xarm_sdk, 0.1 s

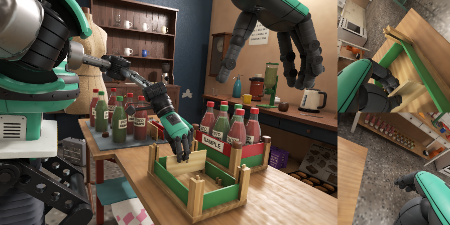R 354 -423 359, 0 1 -100, 94 -35 -1, 96, tips 15 -12 123, 21 106 124, 4 106 125, -13 107 122, -28 104 102. L 406 -117 96, 28 1 -96, -8 100 -2, 2, tips 15 -38 124, 23 -55 125, 7 -55 125, -10 -43 56, -22 -41 51. Base. Camera 78 -663 368, 45 87 -21, 89 -45 6
right.set_servo_cartesian([354.5, -423.3, 359.2, -179.6, -0.4, 69.4])
right.set_gripper_position(850)
right.move_thumb(15.0, -12.0, 123.1)
right.move_index(21.1, 105.7, 124.2)
right.move_middle(4.0, 106.2, 125.3)
right.move_ring(-12.5, 106.7, 121.6)
right.move_little(-28.2, 104.4, 102.2)
left.set_servo_cartesian([406.3, -116.9, 95.9, -179.0, 16.5, -175.1])
left.set_gripper_position(14)
left.move_thumb(14.7, -38.4, 124.4)
left.move_index(23.3, -54.5, 125.1)
left.move_middle(6.8, -55.3, 125.3)
left.move_ring(-10.3, -42.8, 56.0)
left.move_little(-21.8, -41.4, 50.8)
base.move(0.0, 0.0, 0.0)

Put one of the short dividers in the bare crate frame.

right.set_servo_cartesian([354.5, -423.3, 359.1, -179.6, -0.4, 69.4])
right.move_thumb(14.9, -11.9, 123.1)
right.move_index(21.1, 105.6, 124.3)
right.move_middle(3.9, 106.2, 125.3)
right.move_ring(-12.6, 106.7, 121.6)
left.set_servo_cartesian([406.3, -114.2, 92.6, -177.5, 16.2, -174.7])
left.set_gripper_position(0)
left.move_thumb(16.1, -49.3, 121.1)
left.move_index(22.2, -49.0, 123.0)
left.move_middle(5.8, -50.1, 123.1)
left.move_ring(-10.7, -42.4, 55.6)
left.move_little(-21.4, -41.3, 50.7)
base.move(-0.1, 0.1, 0.0)
